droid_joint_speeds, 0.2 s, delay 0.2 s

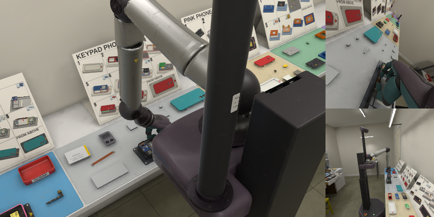R joints -12 72 5 106 104 -41 -2, 410 -12 20, 0 2 -100, 1 -100 -2, 9, tips 17 30 106, 18 63 108, 7 45 62, -10 43 56, -22 42 51. Torso joints 877. Base. Camera -321 424 904, 64 -40 -66, -55 -84 -2

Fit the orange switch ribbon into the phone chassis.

[0.01, -0.07, 0.01, 0.05, 0.01, -0.01, -0.02, 0.88, 0.000, 0.000, 0.000, 0.000, 0.000, 0.000, 0.000, 0.000, 0.000, 0.000, 0.000, 0.000, 0.000, 0.000, 0.000, 0.001, 0.000, 0.000, 0.00]
